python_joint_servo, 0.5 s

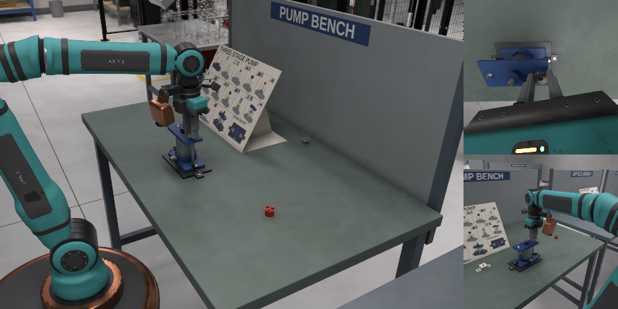R joints 17 -20 117 0 83 157, 434 -112 132, 0 0 -100, 12 -99 0, 24. Camera -152 -1163 694, 51 72 -47, 82 -57 0
arm.servo_j([0.289, -0.351, 2.036, -0.002, 1.455, 2.735])
arm.gripper.move(0.024)

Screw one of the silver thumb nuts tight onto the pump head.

arm.servo_j([0.288, -0.350, 2.033, -0.002, 1.458, 2.934])
arm.gripper.move(0.000)
